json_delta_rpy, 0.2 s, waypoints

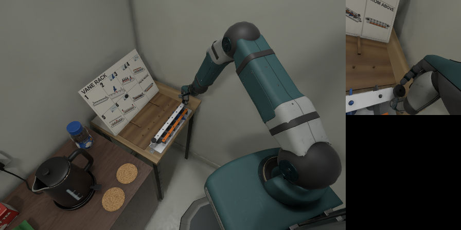R 661 46 81, -2 10 -99, 100 -9 -3, 20, tips 15 22 124, 15 72 125, 6 43 74. Base. Camera -9 342 878, 59 -20 -79, -32 -95 0

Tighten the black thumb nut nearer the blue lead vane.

{"arm": {"position": {"x": 0.1, "y": 0.0, "z": 11.9}, "rotation": {"roll": -0.2, "pitch": 0.0, "yaw": -0.1}, "thumb": {"thumb_x": -0.3, "thumb_y": -0.3, "thumb_z": 0.1}, "index": {"index_x": -0.1, "index_y": 0.1, "index_z": 0.3}, "middle": {"middle_x": 0.0, "middle_y": 0.2, "middle_z": 0.5}}, "base": {"forward": 0.2, "left": 0.0, "turn_left": 0.0}}
